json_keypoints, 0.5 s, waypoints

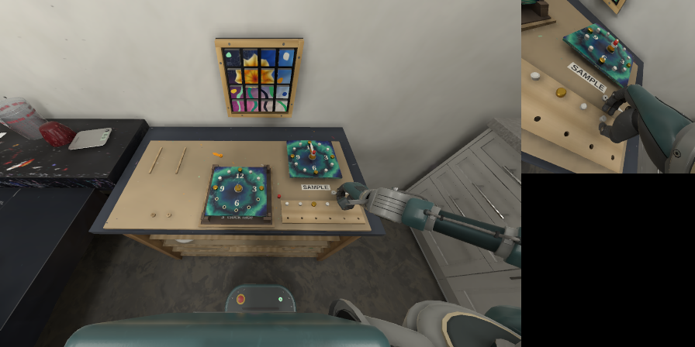R 422 -312 845, 0 0 -100, 100 0 0, 23, tips 15 29 124, 24 66 125, 6 66 125, -10 40 66, -21 39 59. Base. Head 0 54. Camera 125 -5 1442, 59 0 -81, 0 -100 0
{"arm": {"points": [422.3, -312.3, 964.9, 400.6, -311.9, 845.0, 443.1, -311.8, 844.8], "thumb": [15.2, 28.5, 123.8], "index": [23.6, 66.5, 125.0], "middle": [6.0, 65.6, 124.8], "ring": [-10.1, 40.0, 65.9], "little": [-21.3, 39.0, 59.3]}, "base": [0.0, 0.0, 0.000], "head": [0.002, 0.942]}

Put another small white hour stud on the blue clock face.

{"arm": {"points": [422.3, -312.4, 956.9, 402.6, -312.0, 837.0, 441.0, -311.9, 836.8], "thumb": [15.2, 31.8, 123.8], "index": [23.5, 65.7, 125.6], "middle": [6.0, 63.2, 124.4], "ring": [-10.2, 40.1, 65.5], "little": [-21.4, 39.3, 59.5]}, "base": [0.1, 0.1, 0.000], "head": [0.001, 0.941]}
